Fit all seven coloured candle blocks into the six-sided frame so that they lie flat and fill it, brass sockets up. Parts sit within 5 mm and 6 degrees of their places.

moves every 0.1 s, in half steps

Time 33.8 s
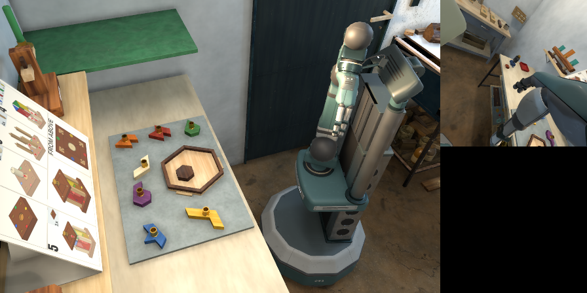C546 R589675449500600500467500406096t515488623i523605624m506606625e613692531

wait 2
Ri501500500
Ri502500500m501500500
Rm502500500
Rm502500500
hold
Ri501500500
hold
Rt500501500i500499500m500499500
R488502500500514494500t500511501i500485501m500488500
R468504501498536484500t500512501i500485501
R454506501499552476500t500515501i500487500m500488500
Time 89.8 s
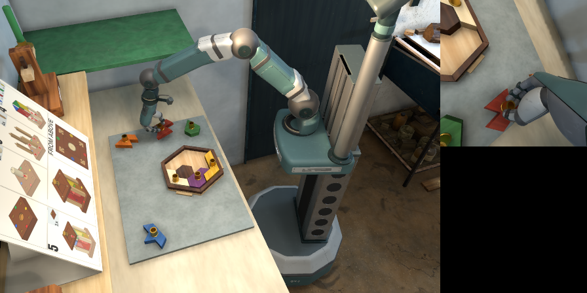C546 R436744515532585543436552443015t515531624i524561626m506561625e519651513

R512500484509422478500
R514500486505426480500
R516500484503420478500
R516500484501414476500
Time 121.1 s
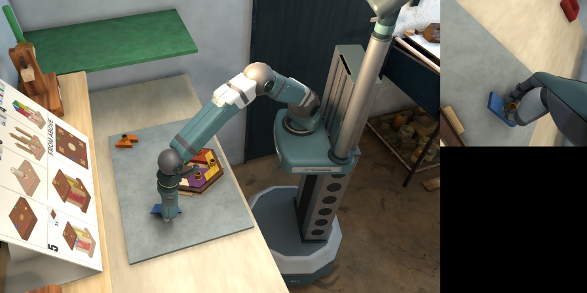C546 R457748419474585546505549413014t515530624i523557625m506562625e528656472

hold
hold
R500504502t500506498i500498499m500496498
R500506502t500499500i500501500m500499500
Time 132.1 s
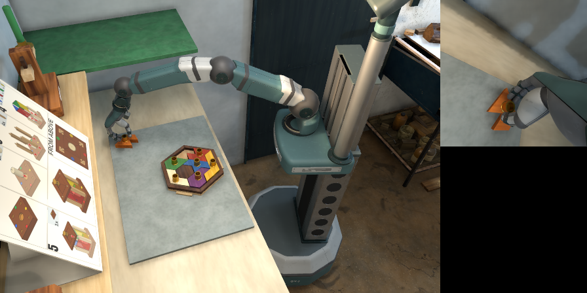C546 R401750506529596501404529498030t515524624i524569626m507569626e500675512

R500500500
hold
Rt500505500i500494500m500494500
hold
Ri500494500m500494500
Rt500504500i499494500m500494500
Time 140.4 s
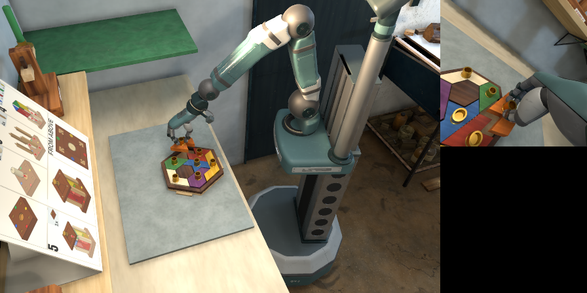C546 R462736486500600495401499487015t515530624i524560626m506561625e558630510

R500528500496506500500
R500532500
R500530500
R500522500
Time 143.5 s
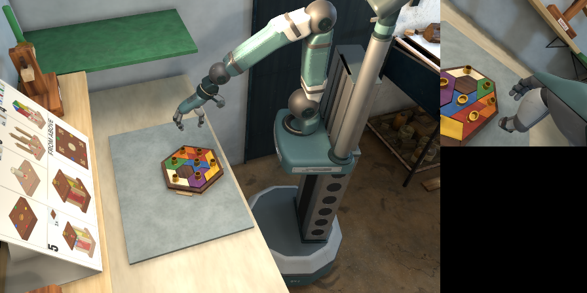C546 R471723493500600500401500485050t515514624i524580626m506579625e576628513

hold
hold
hold
hold
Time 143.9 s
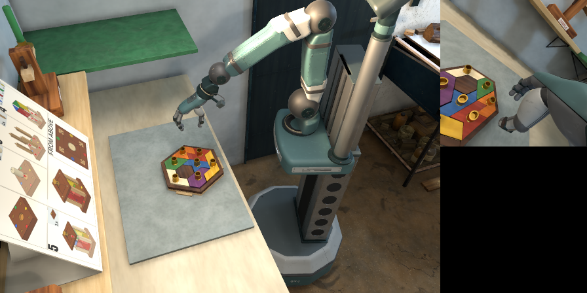C546 R471723494500600500401500485050t515514624i524580626m506579625e575628513

hold
hold
hold
hold
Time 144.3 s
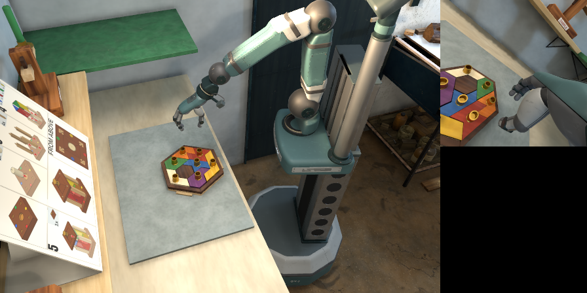C546 R471723494500600500401500485050t515514624i524580626m506579625e575628513

done
